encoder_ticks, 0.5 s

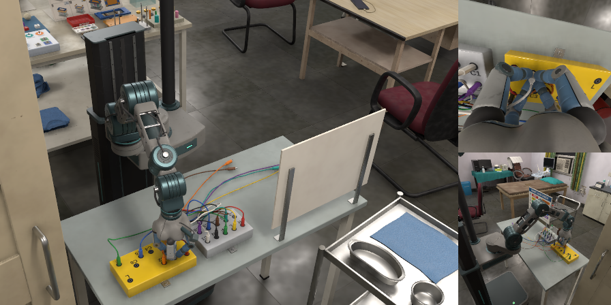R joints 62 -47 39 85 0 56 115, 574 -260 62, 1 0 -100, -64 -77 0, 5, tips 0 -18 155, 11 0 155, 0 6 155, -11 0 153. Torso joints 580. Base. Camera 1520 -893 1289, -60 53 -60, 63 77 5
2753,1510,2491,3016,2045,2681,3357,5,0,-18,155,11,0,155,0,6,155,-11,0,153,580,0,0,2048

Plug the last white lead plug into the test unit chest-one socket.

2750,1514,2509,3015,2049,2669,3354,0,0,6,140,-24,0,126,0,-30,124,18,0,130,579,0,0,2048
